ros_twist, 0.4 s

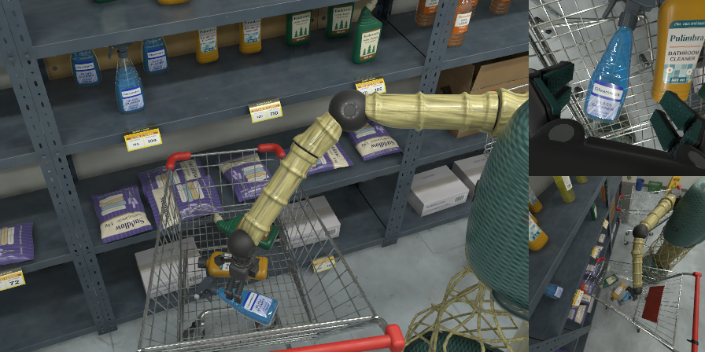R 771 200 150, 7 -10 -99, 0 -100 10, 112. Camera 270 1186 1677, 29 -66 -69, -91 -41 1

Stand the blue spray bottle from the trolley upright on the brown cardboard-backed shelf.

twist: {linear: {x: -0.006, y: 0.008, z: -0.150}, angular: {x: 0.00, y: 0.00, z: 0.00}}
gripper: {position: 0.112}
